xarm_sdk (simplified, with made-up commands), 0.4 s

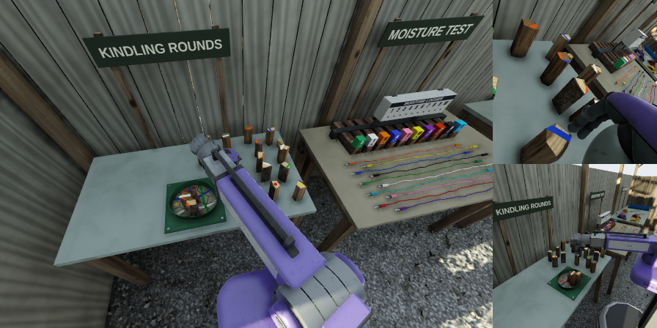R 617 111 165, -1 1 -100, 33 -94 -1, 51, tips 15 14 122, 24 80 123, 6 81 123, -9 32 79, -18 32 71. Base. Head -12 50. Camera 31 156 874, 63 -14 -77, -21 -98 0
arm.set_servo_cartesian([617.0, 110.9, 165.4, -179.2, 0.6, 19.6])
arm.set_gripper_position(465)
arm.move_thumb(14.7, 14.5, 122.2)
arm.move_index(24.1, 80.1, 123.2)
arm.move_middle(6.3, 80.8, 122.7)
arm.move_ring(-8.6, 31.5, 78.6)
arm.move_little(-17.9, 32.3, 70.5)
base.move(0.0, 0.0, 0.0)
head.move(-12.1, 50.0)

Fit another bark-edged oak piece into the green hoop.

arm.set_servo_cartesian([656.6, 20.8, 164.2, -180.2, 0.4, 0.4])
arm.set_gripper_position(469)
arm.move_thumb(15.4, 14.6, 122.3)
arm.move_index(24.1, 79.5, 123.2)
arm.move_middle(6.3, 80.9, 122.7)
arm.move_ring(-8.7, 31.4, 77.1)
arm.move_little(-18.3, 32.6, 71.0)
base.move(0.0, 0.1, 0.0)
